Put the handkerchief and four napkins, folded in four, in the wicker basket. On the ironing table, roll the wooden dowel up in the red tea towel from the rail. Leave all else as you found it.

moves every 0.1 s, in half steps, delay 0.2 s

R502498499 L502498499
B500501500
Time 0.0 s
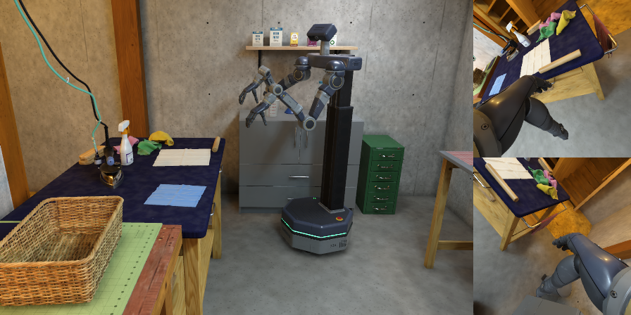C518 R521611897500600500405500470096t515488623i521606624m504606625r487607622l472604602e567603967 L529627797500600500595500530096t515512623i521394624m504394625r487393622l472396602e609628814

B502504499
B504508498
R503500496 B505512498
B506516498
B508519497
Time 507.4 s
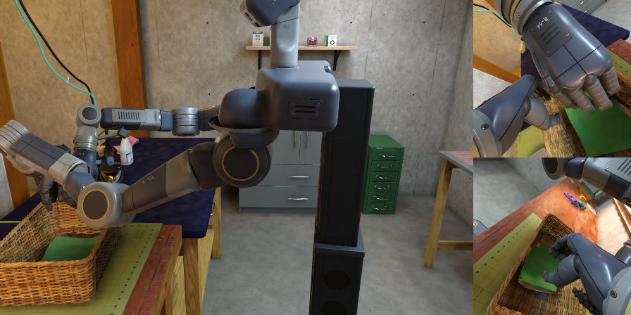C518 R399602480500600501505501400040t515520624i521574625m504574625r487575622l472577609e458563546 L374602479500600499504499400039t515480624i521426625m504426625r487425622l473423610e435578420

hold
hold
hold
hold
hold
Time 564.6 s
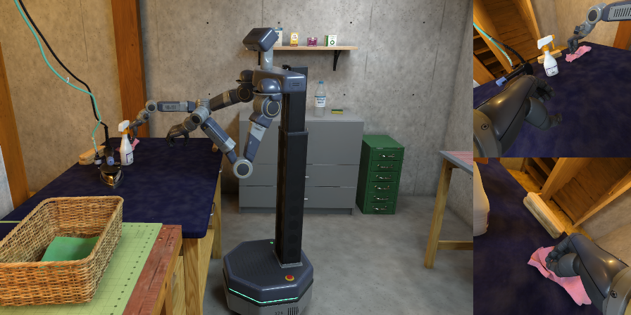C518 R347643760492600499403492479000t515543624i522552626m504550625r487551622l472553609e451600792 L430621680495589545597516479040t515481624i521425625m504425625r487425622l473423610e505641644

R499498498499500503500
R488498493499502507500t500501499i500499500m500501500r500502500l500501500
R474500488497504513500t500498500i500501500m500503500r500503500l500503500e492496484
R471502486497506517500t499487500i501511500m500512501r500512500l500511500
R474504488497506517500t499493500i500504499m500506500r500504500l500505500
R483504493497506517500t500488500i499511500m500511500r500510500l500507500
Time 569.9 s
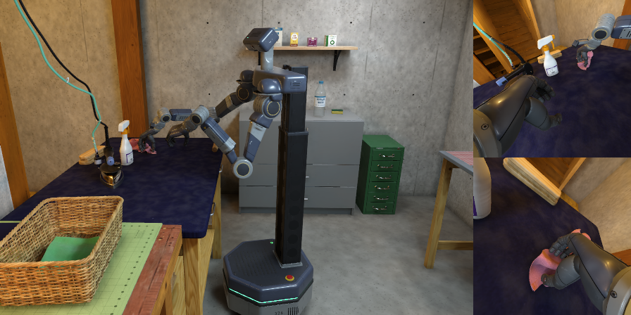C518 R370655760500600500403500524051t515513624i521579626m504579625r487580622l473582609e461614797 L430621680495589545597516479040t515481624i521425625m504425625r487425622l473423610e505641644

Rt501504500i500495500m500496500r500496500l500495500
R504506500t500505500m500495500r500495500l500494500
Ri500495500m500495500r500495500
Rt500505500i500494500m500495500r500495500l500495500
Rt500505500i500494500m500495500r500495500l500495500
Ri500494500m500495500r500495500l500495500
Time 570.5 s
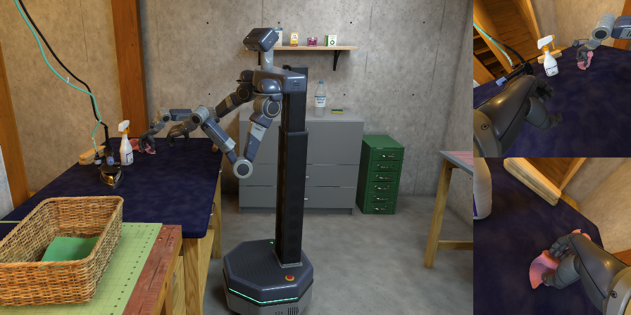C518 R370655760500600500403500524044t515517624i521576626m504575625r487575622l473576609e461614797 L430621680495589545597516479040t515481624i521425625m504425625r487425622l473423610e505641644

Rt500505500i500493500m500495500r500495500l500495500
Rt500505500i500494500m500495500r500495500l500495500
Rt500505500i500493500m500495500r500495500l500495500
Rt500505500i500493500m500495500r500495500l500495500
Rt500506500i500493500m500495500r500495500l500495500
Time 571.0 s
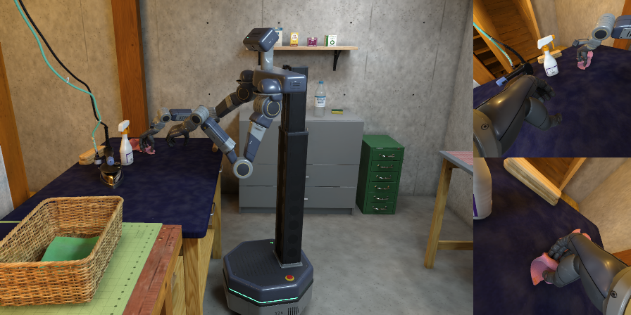C518 R370655760500600500403500524030t515522625i521568626m504567625r487567622l472568609e461614797 L430621680495589545597516479040t515481624i521425625m504425625r487425622l473423610e505641644

Rt500506500i500493500m500495500r500495500l500495500
Rt501506500i500493500m500495500r500495500l500495500
Rt501506500i500493500m500495500r500495500l500495500
Rt500506500i500492499m500495500r500495500l500495500
Rt500506500i500492499m500495500r500495500l500495500
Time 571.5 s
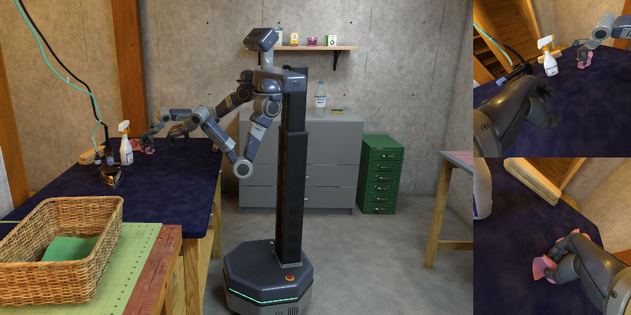C518 R370655760500600500403500524014t515529625i521558626m504559625r487560622l472561609e461614797 L430621680495589545597516479040t515481624i521425625m504425625r487425622l473423610e505641644

Rt500507500i500493499m500494500r500495500l500495500
Rt500507500i500494499m500494500r500494500l500495500
Rt501508499m500494499r500494500l500495500
Rt501506498m500498499r500494500l500495500
Rt501512496i499494498m500497498
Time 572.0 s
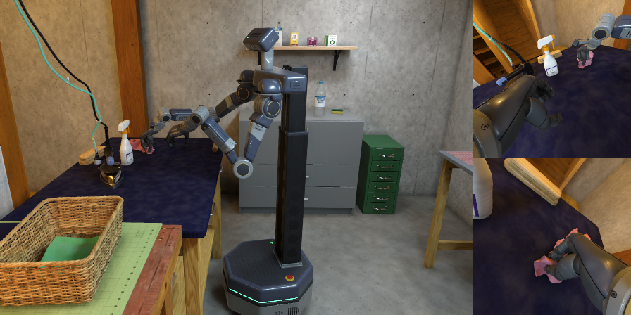C518 R370655760501600500403501523000t514535626i521549625m504551626r487551622l472553609e461614797 L430621680495589545597516479040t515481624i521425625m504425625r487425622l473423610e505641644

Rt502517494i499491496m500496497
Rt502519494i499490496m500495498
hold
Ri498490496
hold
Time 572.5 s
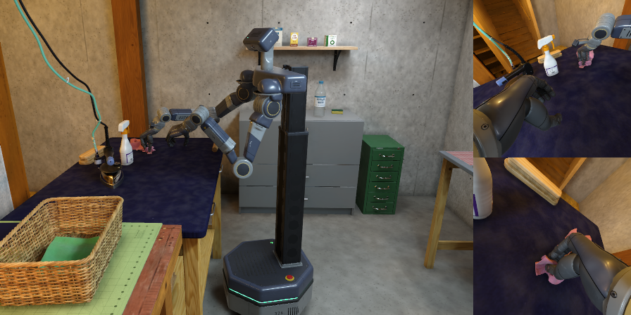C518 R370655760501600500403501523000t515537625i522549625m503550625r487547622l472549609e461614797 L430621680495589545597516479040t515481624i521425625m504425625r487425622l473423610e505641644

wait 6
R501500502
R503490501
R503480501e494486505
R503472501
R506466499502498504500
R508462498503498505500
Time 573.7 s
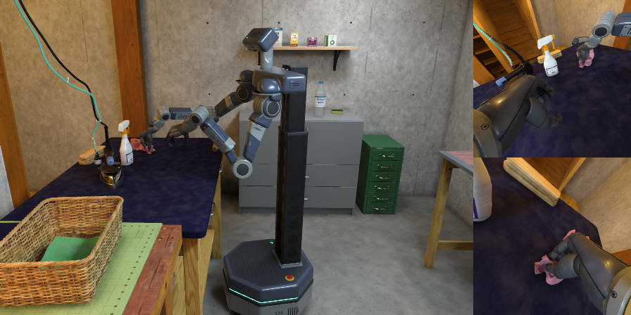C518 R370653760501600500403501524000t514538625i522550626m503550626r487546622l472549609e461612798 L430621680495589545597515479040t515481624i521425625m504425625r487425622l473423610e505641644

R508458498501498506500
R511454499500496504500
R515450499502496504500
R515450499502498504500m501496498
R511468499
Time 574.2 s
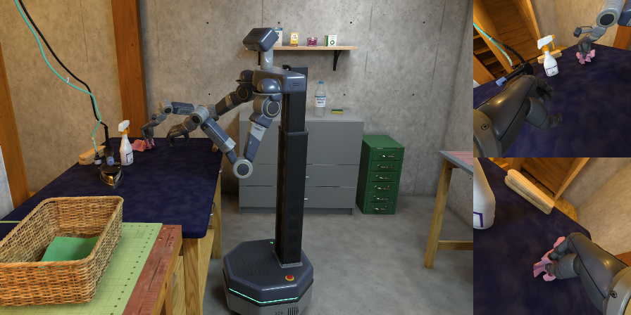C518 R372642760497600501402497521000t514538625i522550626m503549625r487547622l472549609e461610800 L430621680495589545597516479040t515481624i521425625m504425625r487425622l473423610e505641644

hold
hold
hold
hold
R502498499
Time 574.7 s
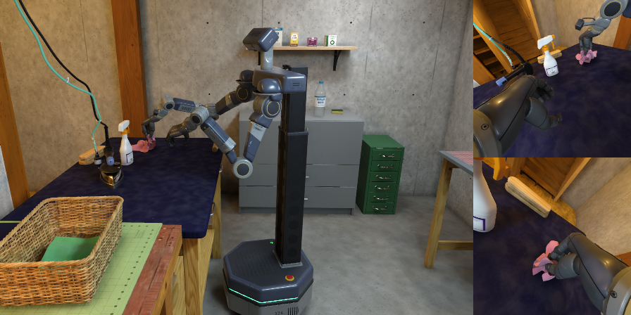C518 R373636760496600502402495521000t514538625i522550626m504550626r487547622l472549609e461609801 L430621680495589545597516479040t515481624i521425625m504425625r487425622l473423610e505641644

hold
R501500497
hold
R502498499501500502500
hold
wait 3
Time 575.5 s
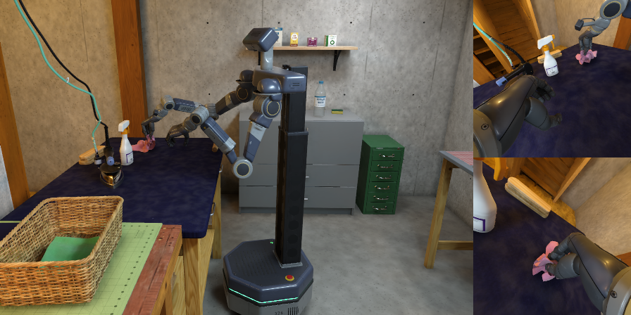C518 R373636760495600502402495520000t514538625i522550626m504550626r487547622l472549609e461609801 L430621680495589545597516479040t515481624i521425625m504425625r487425622l473423610e505641644

Re499494503
R504490498e499486503 L502490499e500490500
R503474501e498474501 L502476499e497476499
R503460501e498464501 L504462498e497464499
R502450499e497456499 L504450498e492456497
R502448499e496454497 L503448501e492454497
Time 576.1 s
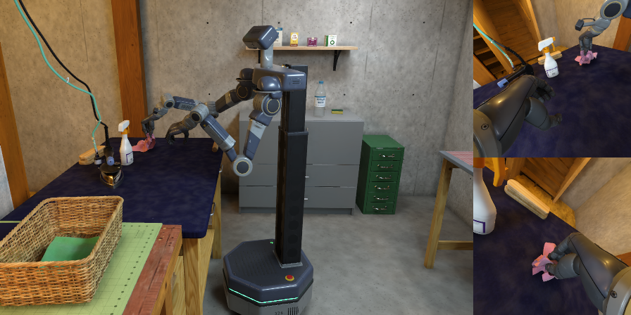C518 R373631760495600502402495520000t514538625i522550626m504550626r487547622l472549609e461603802 L430617680495589545597516479040t515481624i521425625m504425625r487425622l473423610e505636644

R502454499e497456499 L503454501e495456498
R504460498e499460498 L502462499e500460500
R504460498e499462498 L502460499e500460500
R502460499e499460498 L502460499e500460500
R502460499e499460498 L504462498e500460500
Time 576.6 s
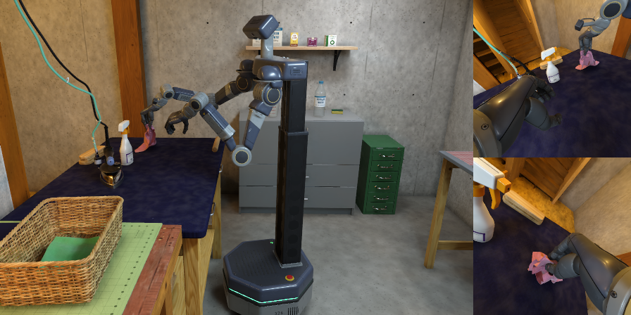C518 R373619759495600502402495520000t514538625i522550626m504550626r487547622l472549609e460591802 L430604680495589545597516479040t515481624i521425625m504425625r487425622l473423610e504624644

R503468501e502464499 L504470498e508464503
R504482500e502478499 L502484499e509476505
hold
hold
R500498500
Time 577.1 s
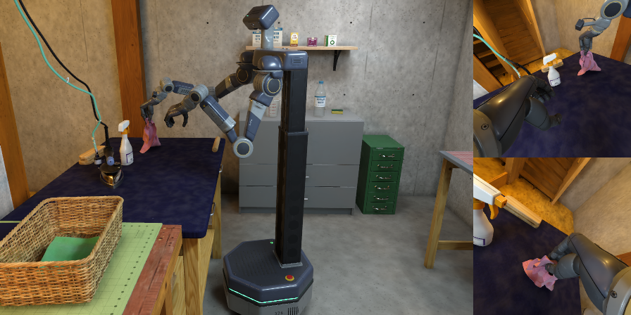C518 R373612760495600502402495520000t514538625i522550626m504550626r487547622l472549609e461584802 L430598680495589545597516479040t515481624i521425625m504425625r487425622l473423610e506616644

hold
hold
hold
L504498500
hold
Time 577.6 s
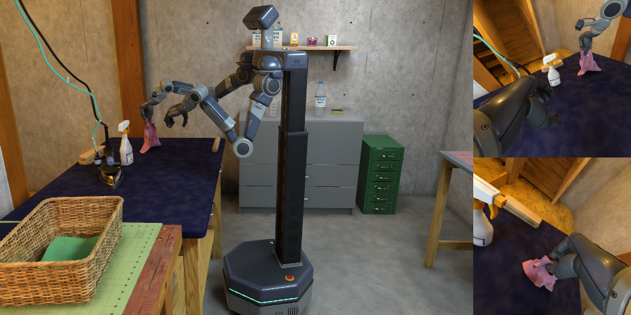C518 R373613760495600502402495520000t514538625i522550626m504550626r487547622l472549609e461584802 L430598680495589545597516479040t515481624i521425625m504425625r487425622l473423610e505617644

R504494498
R512470496500496504500
R522442494501492511500
R528430493502490513500
R530430489502490513500e504484518
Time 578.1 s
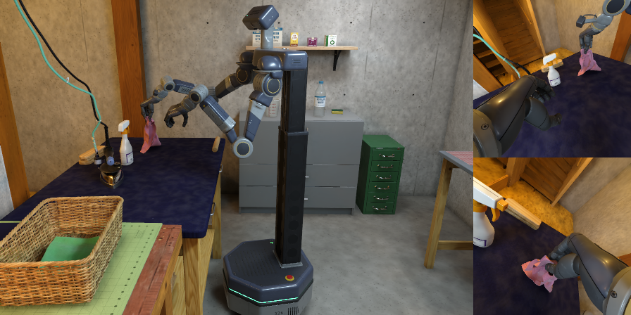C518 R375606759491600502402491518000t514538625i522550626m504550626r487547622l472549609e462584804 L430598680495589545597516479040t515481624i521425625m504425625r487425622l473423610e506617644

R532434489499490512500e502482517
R533436486499490512500e503484514
R535438485502492513500
R537440484501492511500 L502498499
R541442484501490511500
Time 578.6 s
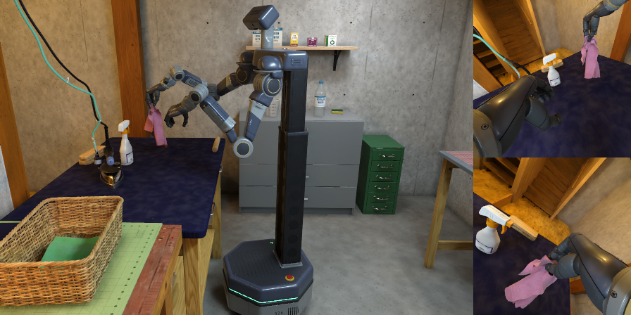C518 R382589756480598501402480509000t514538625i522550625m504550626r487547622l472549609e463580808 L430598680495589545597516479040t515481624i521425625m504425625r487425622l473423610e505617644

R542444481500488509500
R546446480500490509500e495478509
R548446476500490509500
R554448473500488509500
R557448472499488507500
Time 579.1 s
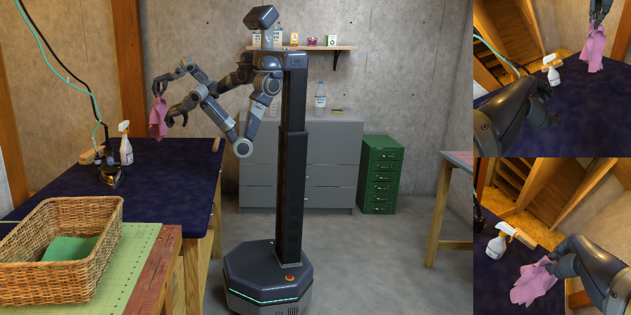C518 R394572750469595499405469499000t514538625i522550625m504550626r487547622l472549609e463575811 L430598680495589545597516479040t515481624i521425625m504425625r487425622l473423610e505617644

R558452469499490507500
R562454467500490509500
R565456466500490509500
R563458465499490507500e479466490
R540474478500492504500
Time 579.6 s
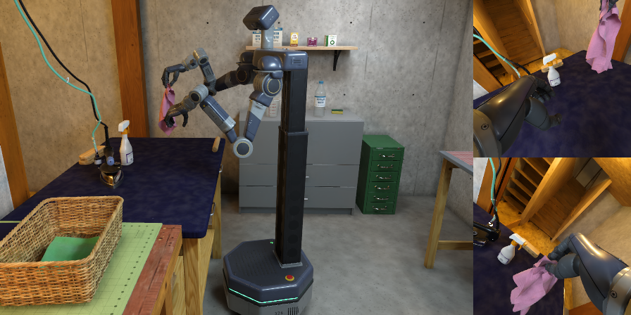C518 R410559742461592495409461489000t514538625i522550625m504550626r487547622l472549609e459570809 L430597680495589545597516479040t515481624i521425625m504425625r487425622l473423610e505617644

R516490492
hold
hold
hold
hold
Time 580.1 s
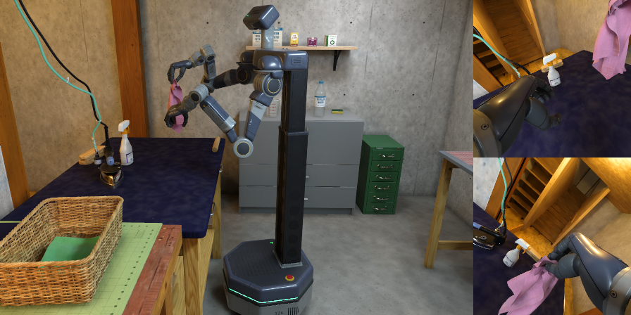C518 R415556739460591494410459486000t514538625i522550625m504550626r487547622l472549609e457566809 L430598680495589545597516479040t515481624i521425625m504425625r487425622l473423610e505616644

hold
hold
hold
hold
hold
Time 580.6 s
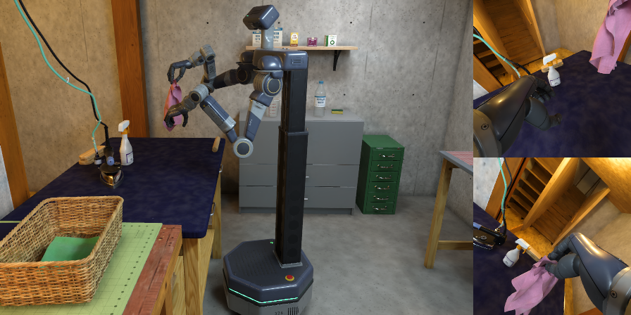C518 R415556739460591493410459486000t514538625i522550625m504550626r487547622l472549609e457566809 L430597680495589545597516479040t515481624i521425625m504425625r487425622l473423610e505616644

hold
hold
hold
hold
hold
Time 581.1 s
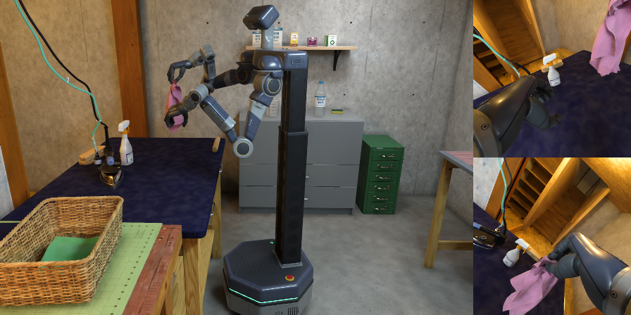C518 R415556739460591493410459486000t514538625i522550625m504550626r487547622l472549609e457566809 L430597680495589545597516479040t515481624i521425625m504425625r487425622l473423610e505616644

hold
hold
hold
hold
hold
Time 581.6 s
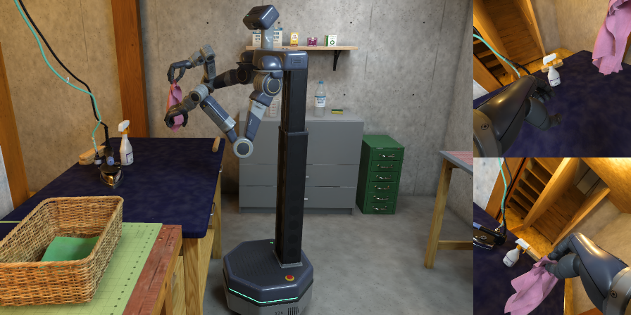C518 R415556739460591493410459486000t514538625i522550625m504550626r487547622l472549609e457566809 L430597680495589545597516479040t515481624i521425625m504425625r487425622l473423610e505616644

hold
hold
hold
hold
hold
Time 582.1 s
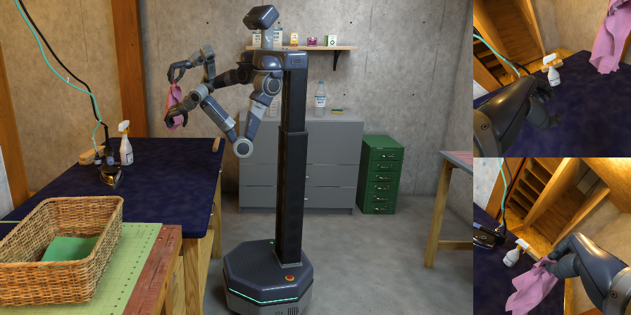C518 R415556739460591493410459486000t514538625i522550625m504550626r487547622l472549609e457566809 L430597680495589545597516479040t515481624i521425625m504425625r487425622l473423610e505616644

hold
hold
hold
hold
hold
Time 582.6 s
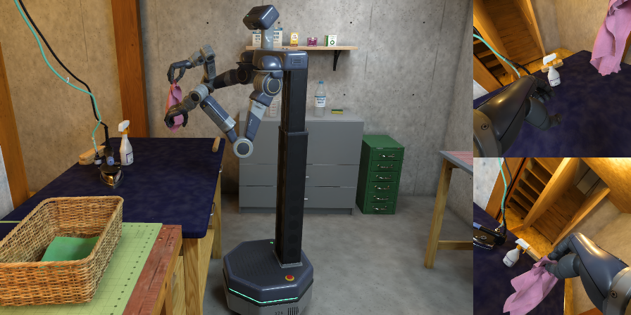C518 R415556739460591493410459486000t514538625i522550625m504550626r487547622l472549609e457566809 L430597680495589545597516479040t515481624i521425625m504425625r487425622l473423610e505616644

hold
hold
hold
hold
hold
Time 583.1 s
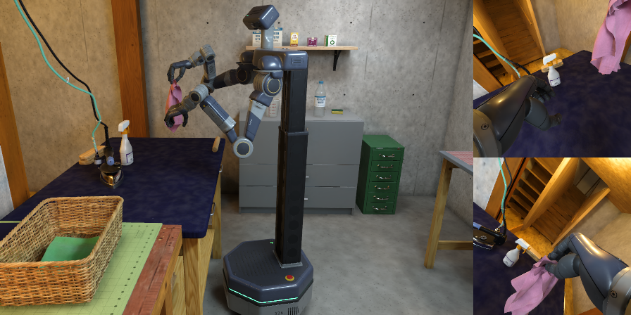C518 R415556739460591493410459486000t514538625i522550625m504550626r487547622l472549609e457566809 L430597680495589545597516479040t515481624i521425625m504425625r487425622l473423610e505616644

hold
hold
hold
hold
hold
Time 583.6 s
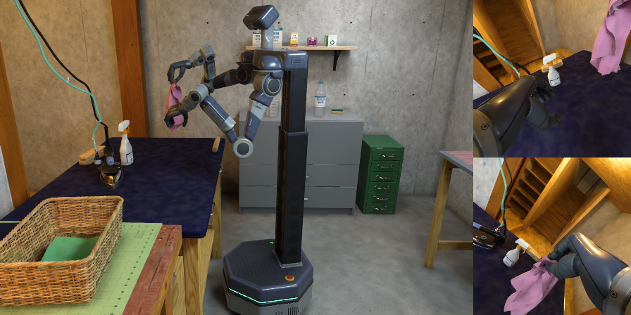C518 R415556739460591493410459486000t514538625i522550625m504550626r487547622l472549609e457566809 L430597680495589545597516479040t515481624i521425625m504425625r487425622l473423610e505616644

hold
hold
hold
R500498504500508500500 L499494512513492496500t500499500
R497498508500516500500 L496490524526486494500t501494500i500502500m500501500r500501500l500501500
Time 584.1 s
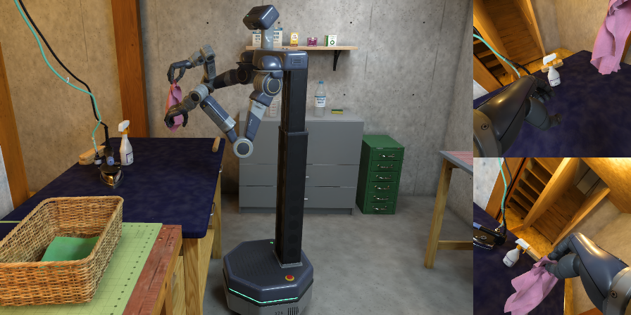C518 R415556739460591493410459486000t514538625i522550625m504550626r487547622l472549609e457566809 L430597680495589545597516479040t515481624i521425625m504425625r487425622l473423610e505616644

R497500508500518500500e491480495 L495490531530484492500t500498500i500500501
R498500510500518500500e495474503 L497490535530482492500t500494500i500503500m500502500
R498498510500518500500e495468503 L496490538530482492500t500502500i500501500r500501500
R498498510500518500500e495470503 L497490539530482492500t500501500m501500500r500501500l500501500
R497498508500518500500e494468496 L496490542530482492500t500503500m500501500
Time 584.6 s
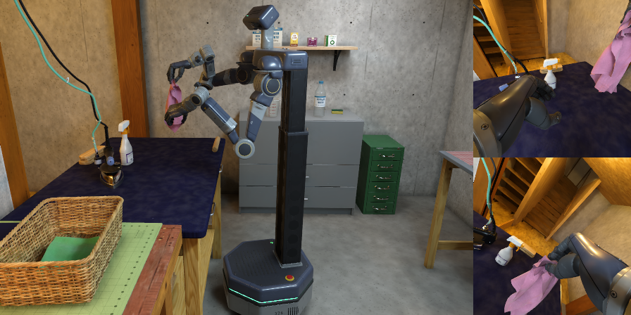C518 R414556742460591500409460501000t514538625i522550625m504550626r487547622l472549609e456560808 L428594689493575566599511498033t515476624i521427625m504427625r487426622l473424610e509619649

R498498510502518499500 L497492544530482494500m501500500r500501500l499502500
R498498510503518501500e494470496 L497492548530484498500t500496500i500502500m500501500
R497498508501518502500e496468500 L498492550530486501500t500499500i500501500m500501500r500501500
R498498510500518500500e496468497 L500492554529486504500t500497500i500502500
R497498508500518500500e495470494 L500492558529484504500t500502500i500499500m500499500r500501500
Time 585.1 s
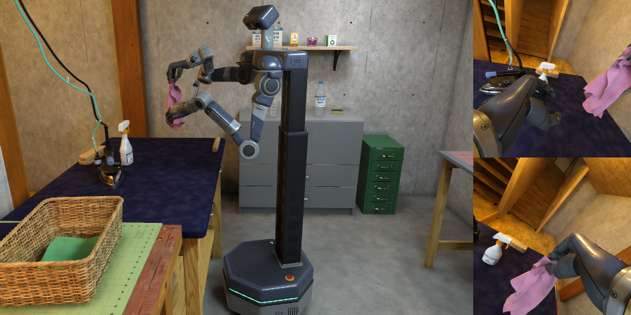C518 R412556745460591508410459517000t514538625i522550625m504550626r487547622l472549609e454552807 L426591703484553583599505516033t515476624i521429625m504428625r487427622l472426610e515622654

R497498508500518500500e496472496 L497494562529484504500t500497500i500502500m500501500
R497498508500518500500e498464496 L497496566529484504500t500502500i500499500m500499500r500501500l500501500
R498498510500518500500e502458499 L498494568529484504500t500496500i500502500m500501500
R498498510500516500500e505456502 L501494564527486505500t500501500i500501500m500501500
R500500504500510500500e505468502 L502496539517492503500i500501500
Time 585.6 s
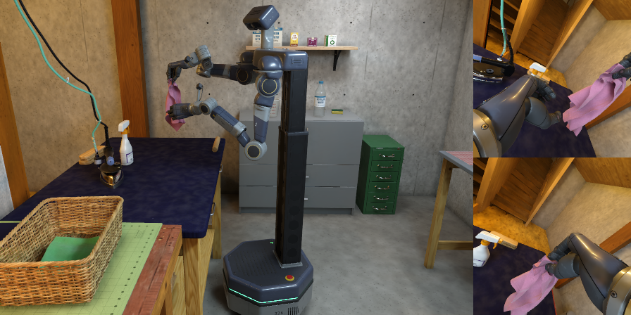C518 R411556748462591514415459533000t514538625i522550625m504550626r487547622l472549609e454542806 L424589721469529591595501532032t515476624i521429625m504428625r488429621l472427610e523623658

L502496513507498501500
hold
hold
hold
L504500498
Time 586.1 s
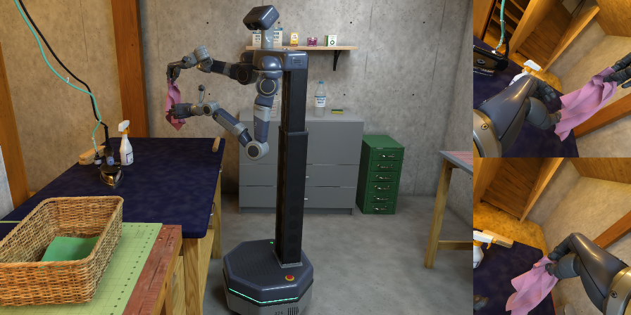C518 R411556749463591516416459536000t514538625i522550625m504550626r487547622l472549609e454538806 L424588727466521592594500535032t515476624i521430625m504429625r488429621l472427610e523623659

R504498500
hold
hold
R504498498
hold
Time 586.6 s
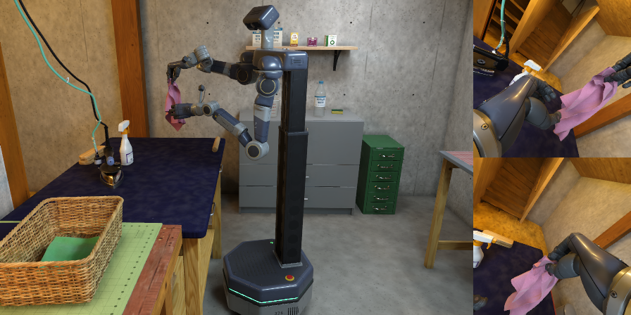C518 R411556749463591516416459536000t514538625i522550625m504550626r487547622l472549609e454538807 L424588727466521592594500535032t515476624i521430625m504429625r488429621l472427610e523623659

hold
hold
hold
hold
hold
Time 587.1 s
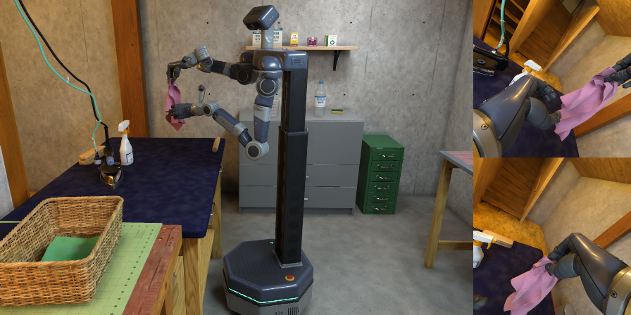C518 R411556749463591516416459536000t514538625i522550625m504550626r487547622l472549609e454538807 L424588727466521592594500535032t515476624i521430625m504429625r488429621l472427610e523623659

hold
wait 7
L503498501t500501500r500501500
L498496514500494500500t500499500i500501500r500502500l500503500
L494496528500490500500t500494500i500503500m500501500r500504500l500505500
L494496532500488500500t500496500i500504500m500504500r500504500
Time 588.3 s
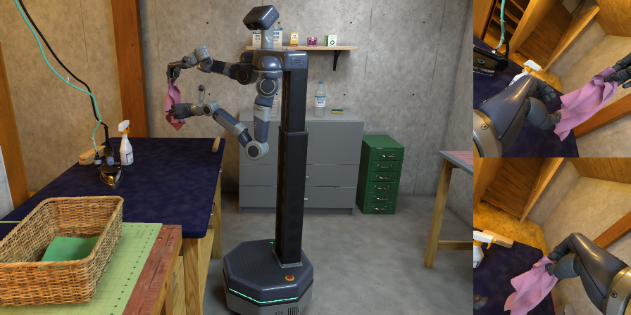C518 R411556749463591516416459536000t514538625i522550625m504550626r487547622l472549609e454538807 L423588728464521591593500537032t515477624i521430625m504429625r488430621l472427610e522623659

L495496531500488500500t500497500i500504500m500504500r500505500l500504500
L494498528500488500500t500498500i500504500m500504500
L492498524500488500500t500501500i500501500m500499500
L493496521t500495499i500502499m500501500
L494498519501498502500t500501500i500501500
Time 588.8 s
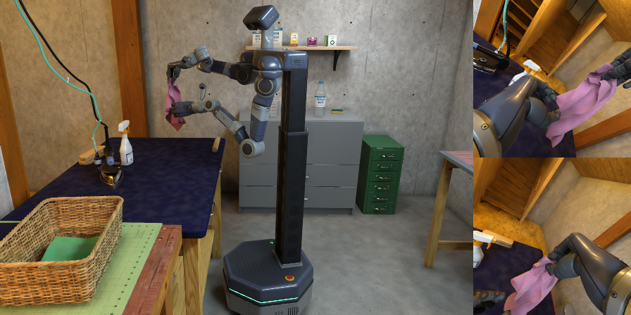C518 R411556749463591516416459536000t514538625i522550625m504550626r487547622l472549609e454538807 L420588737454521586588500547022t515472624i521436625m504433625r488436621l472433610e517622664

L493502517t500495499i500503500m500502500
L493502517t501491498i500505499m500503499
L492502515t500500501i500499500m500502500
L493504512t500500501i500501500m500501500
L494504510t499505502i500497501
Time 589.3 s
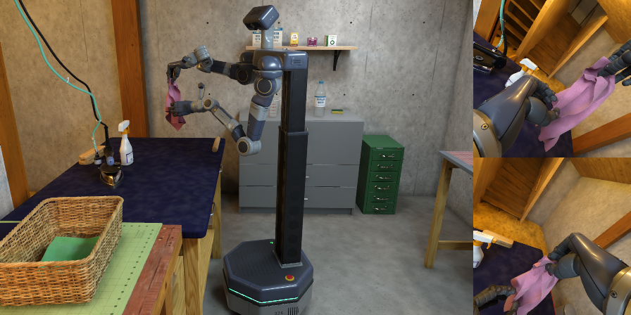C518 R411556749463591516416459536000t514538625i522550625m504550626r487547622l472549609e454538807 L417588742453521586588500548012t516465623i521440624m504436625r488436621l472433610e513621666

L494504510
hold
L502500499t500501500i500499500
hold
hold
